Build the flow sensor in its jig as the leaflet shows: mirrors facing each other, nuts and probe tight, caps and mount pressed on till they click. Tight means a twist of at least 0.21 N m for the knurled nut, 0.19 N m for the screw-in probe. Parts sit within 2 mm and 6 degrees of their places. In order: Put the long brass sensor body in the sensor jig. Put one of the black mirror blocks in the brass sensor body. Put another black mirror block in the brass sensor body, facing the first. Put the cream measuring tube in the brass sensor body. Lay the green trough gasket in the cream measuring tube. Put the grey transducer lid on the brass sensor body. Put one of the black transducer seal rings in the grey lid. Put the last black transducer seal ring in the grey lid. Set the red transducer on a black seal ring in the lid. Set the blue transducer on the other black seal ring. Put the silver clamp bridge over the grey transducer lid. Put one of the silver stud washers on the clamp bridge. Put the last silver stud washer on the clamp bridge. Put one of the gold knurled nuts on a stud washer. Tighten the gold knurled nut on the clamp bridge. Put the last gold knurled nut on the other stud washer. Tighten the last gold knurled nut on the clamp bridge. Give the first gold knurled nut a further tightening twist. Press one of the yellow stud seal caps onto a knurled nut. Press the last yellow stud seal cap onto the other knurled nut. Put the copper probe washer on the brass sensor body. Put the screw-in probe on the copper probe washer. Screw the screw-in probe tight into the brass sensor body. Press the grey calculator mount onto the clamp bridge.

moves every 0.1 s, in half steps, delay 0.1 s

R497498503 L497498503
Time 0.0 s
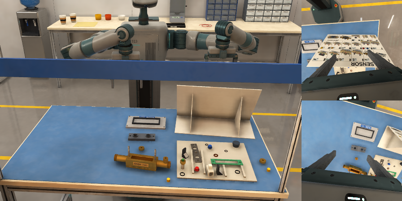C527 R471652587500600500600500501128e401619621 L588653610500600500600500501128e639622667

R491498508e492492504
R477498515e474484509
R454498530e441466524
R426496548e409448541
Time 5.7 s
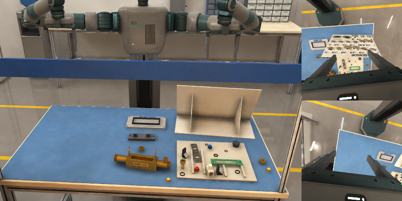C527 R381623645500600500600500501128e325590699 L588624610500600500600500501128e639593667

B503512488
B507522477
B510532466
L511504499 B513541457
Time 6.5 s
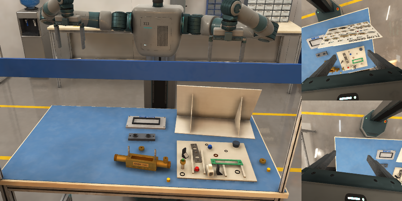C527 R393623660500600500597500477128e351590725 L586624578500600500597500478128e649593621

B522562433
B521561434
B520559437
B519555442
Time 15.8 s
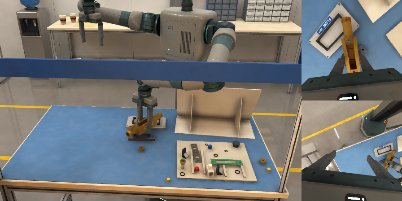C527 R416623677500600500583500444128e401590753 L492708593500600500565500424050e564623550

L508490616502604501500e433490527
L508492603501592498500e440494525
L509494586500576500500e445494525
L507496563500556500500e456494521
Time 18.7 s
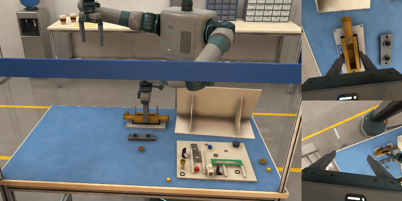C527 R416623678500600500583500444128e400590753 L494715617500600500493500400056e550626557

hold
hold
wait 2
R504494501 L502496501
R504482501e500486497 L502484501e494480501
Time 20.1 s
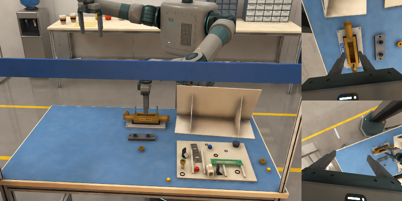C527 R416608677500600500583500444128e400575752 L494700617500600500493500400056e549610557

R504444501e500448497 L502446501e499450502
R504446501e500450497 L503446500e499450502
R504450501e498452499 L504450501e499452502
R504458501e500454503 L504458501e500456503
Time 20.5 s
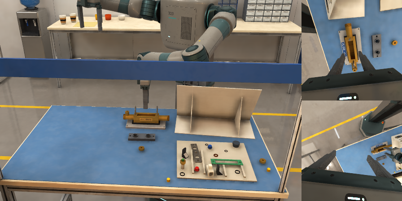C527 R416599677500600500583500444128e400566752 L493691617500600500493500400056e549601557

R504472501e500464503 L503474500e499472504
Le497484503
hold
hold
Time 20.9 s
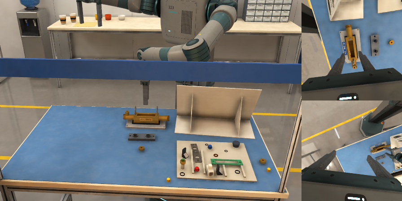C527 R416595678500600500583500444128e400562753 L494687617500600500493500400056e549597557

hold
hold
R504496501 L511498491500490500476
L519502474500476500500
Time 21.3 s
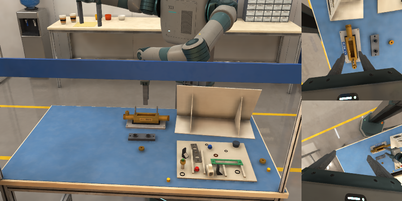C527 R416595677500600500583500444128e400562753 L493687617500600500493500400055e549597557

L535510446500450500500
L548518420500428500500
L562522401500410500500
L567524392500402500500
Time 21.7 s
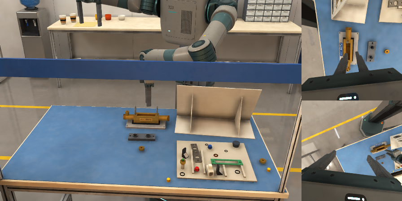C527 R416595677500600500583500444128e400562753 L499689608500600500523500403032e562600552

L569524386499398502500
L569526386499398502500
L569526386499396502500
L569526386500396500500
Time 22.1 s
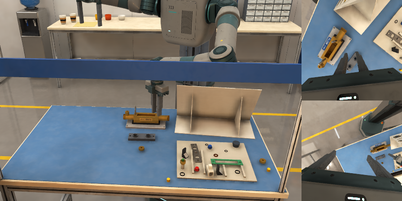C527 R416595677500600500583500444128e400562753 L510694588500600500575500433032e584604547

L569526386500396500500
L568526385500396500500
L569526386500396500500
L569526386500398500500
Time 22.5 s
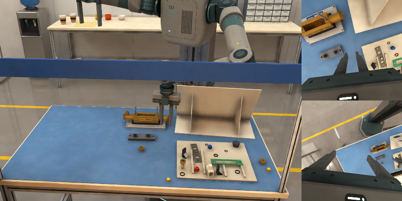C527 R416595677500600500583500444128e400562753 L522699568500600500599500490032e602606547

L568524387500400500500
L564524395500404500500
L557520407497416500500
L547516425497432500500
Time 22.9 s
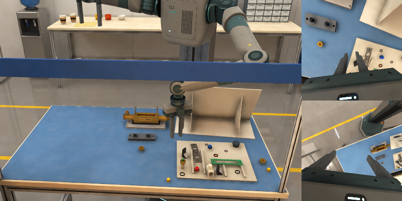C527 R416595677500600500583500444128e401562753 L533703550500600501588500547032e615608548

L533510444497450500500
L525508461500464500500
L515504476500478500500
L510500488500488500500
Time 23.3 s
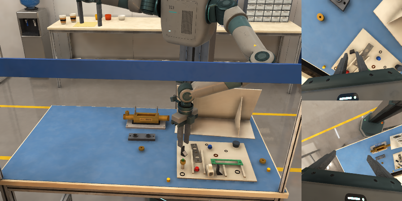C527 R416595677500600500583500444128e400562753 L538705540500600501571500571032e618609549

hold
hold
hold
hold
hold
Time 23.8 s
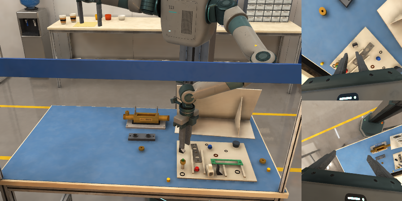C527 R416595677500600500583500444128e400562753 L539706539500600500568500573032e619609549

L499500507499496502500e494496498
L496500515499492502500
L493500528500484500500
L489498538500478500500
L489500541500476500500
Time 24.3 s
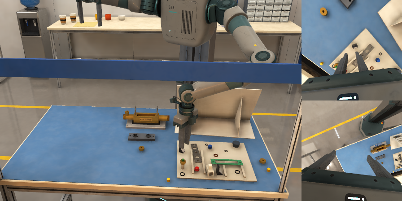C527 R416595677500600500583500444128e400562753 L538706542500600500564500577032e618609549

L490498536500478500500
L493500528500484500500
L495500519500488500500
L498500512
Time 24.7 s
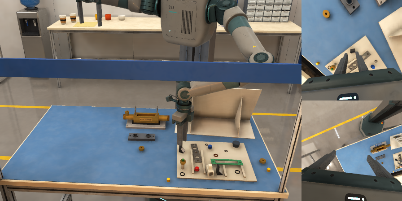C527 R416595677500600500583500444128e400562753 L536706547500600500554500584032e617611549

hold
L502498504
hold
hold
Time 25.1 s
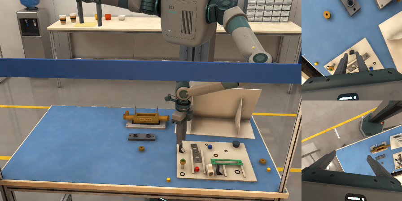C527 R416595677500600500583500444128e400562753 L536706548500600500552500585032e617611549

hold
hold
L502510501500498500500
L503522503
L503528503
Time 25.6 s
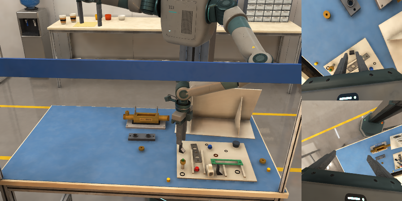C527 R416595677500600500583500444128e400562753 L536708549500600500551500586032e616612550

L503524503
L502514501
hold
hold
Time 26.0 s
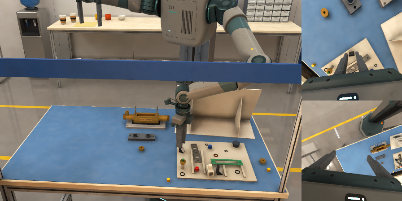C527 R416595677500600500583500444128e400562753 L536711549500600500551500586032e616613550

hold
L503498500500500500486
hold
hold
hold
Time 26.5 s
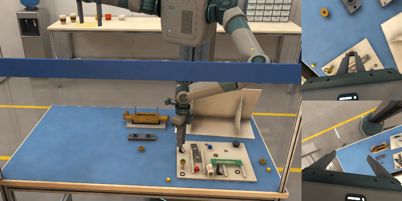C527 R416595677500600500583500444128e400562753 L536711549500600500551500586022e616613550

hold
L502500501500500500495
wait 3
L503484503
L501468506
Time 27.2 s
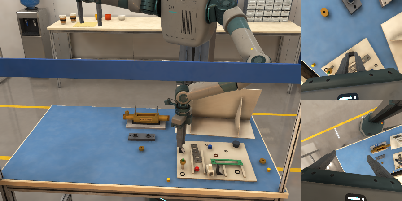C527 R416595677500600500583500444128e400562753 L536710549500600500551500586022e616613550

L489446519499496502500
L474434538500492500500
L453434565500488500500
L435444587500484500500
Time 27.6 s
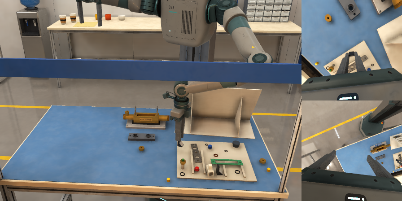C527 R416595677500600500583500444128e400562753 L532701554500600500548500588022e614610549

L425458602500482500500
L419468607500480500500
L419474609501478498500e397522508
L419478609500478500500e390522513
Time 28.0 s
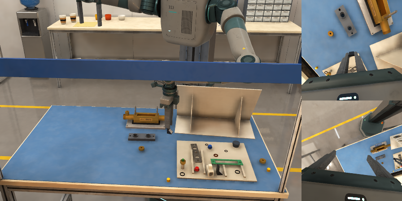C527 R416595677500600500583500444128e400562753 L518695572500600500537500593022e599614549

L420478611500480500500
L420478611500480500500
L420476611502480501500
L419478609502480501500
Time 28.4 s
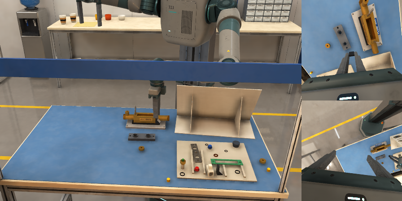C527 R416595677500600500583500444128e400562753 L504691590501600499526500597022e580618553

L419478609502480501500
L420480608500480500500
L425488602500480500500
L434498591499482502500
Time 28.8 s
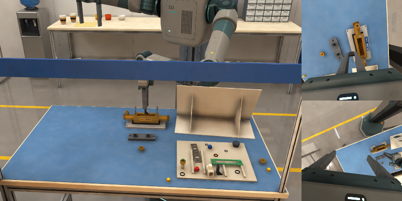C527 R416595677500600500583500444128e400562753 L490688608501600500514500599022e560622562

L452516570500486503500
L470532545500492503500
L486540523
L497538510
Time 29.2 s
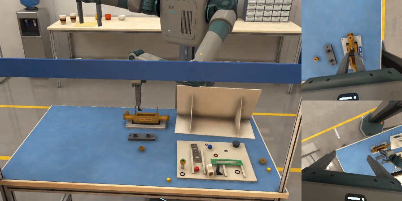C527 R416595678500600500583500444128e400562753 L483693618501600500507500600022e552626569

L500528503
L503518503500500500500
hold
hold
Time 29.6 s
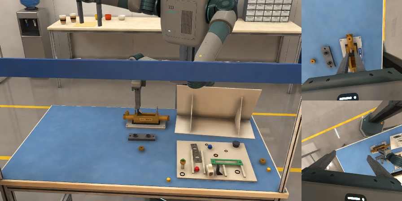C527 R416595677500600500583500444128e400562753 L482697618500600500508500600022e552628570

hold
L503498500
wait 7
L503504500
L503510500
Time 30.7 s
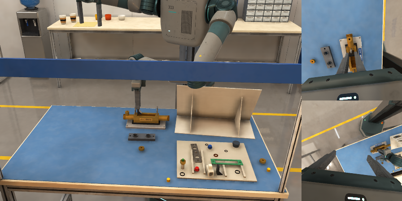C527 R416595677500600500583500444128e400562753 L482697618500600500508500600022e552628570

L503514500
L503516500
L503522500
L504530501
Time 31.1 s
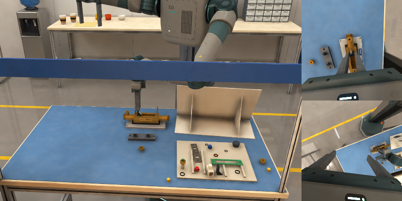C527 R416595677500600500583500444128e400562753 L482700618500600500507500600022e552630571

L504538501
L503536500
L503530500
L503518500
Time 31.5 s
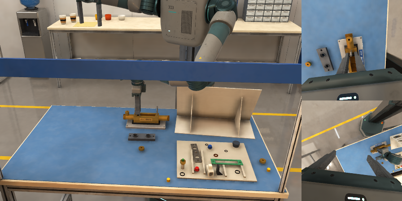C527 R416595677500600500583500444128e400562753 L482706618501600500508500600022e553632572

L503510500
hold
hold
hold
L503500500498500499515
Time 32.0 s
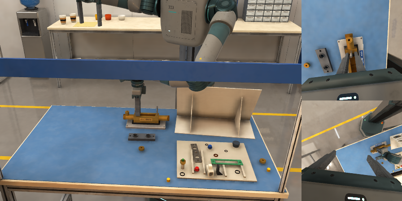C527 R416595677500600500583500444128e400562753 L482707618500600500507500600022e554633572

L503500500498500499507
hold
hold
L503490503
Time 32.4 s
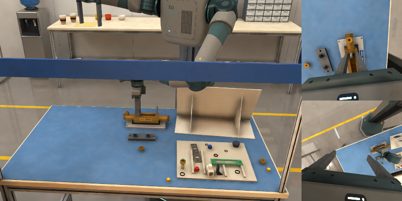C527 R416595677500600500583500444128e400562753 L482708618501600500507500600029e553633573

L503474503
L503452503
L503428500
L504416495
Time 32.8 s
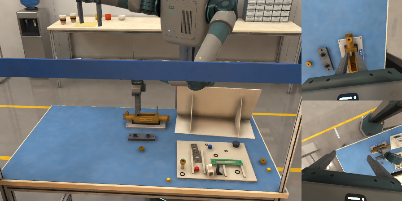C527 R416595677500600500583500444128e400562753 L482701618501600499507501600029e552630571

L508416494
L521432478
L543452452500498500500
L564476426500496500503
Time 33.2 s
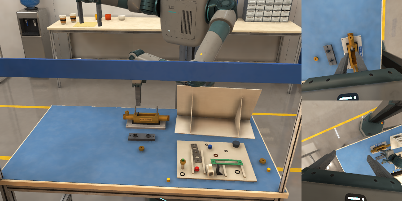C527 R416595678500600500583500444128e400562753 L485689615500600499507501600029e554624566

L581494406
L589508397501496498500
L590516393
L591518391500496500500
